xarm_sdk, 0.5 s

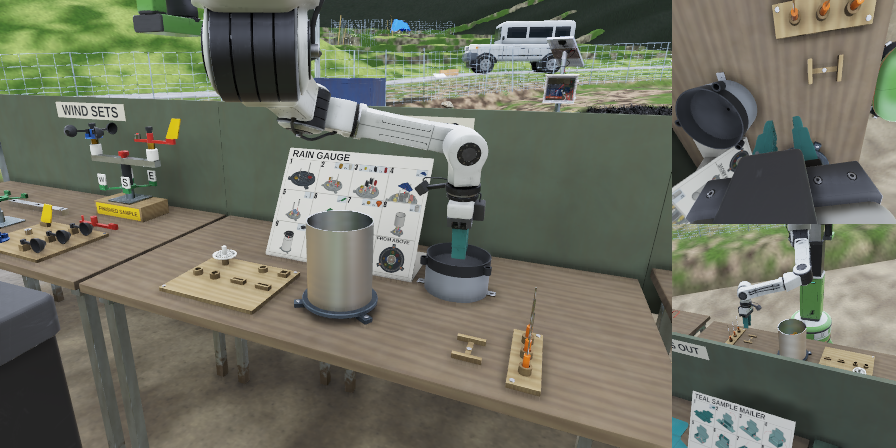R 786 -203 178, 11 -3 -99, -99 -2 -11, 26. Base. Camera -148 -286 548, 88 35 -33, 37 -93 0
arm.set_servo_cartesian([786.4, -203.2, 178.1, -173.6, -1.6, -89.2])
arm.set_gripper_position(232)
base.move(0.0, 0.0, 0.0)

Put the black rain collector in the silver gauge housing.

arm.set_servo_cartesian([891.6, -155.1, 141.2, -170.3, -0.4, -112.5])
base.move(0.0, -0.1, 0.0)
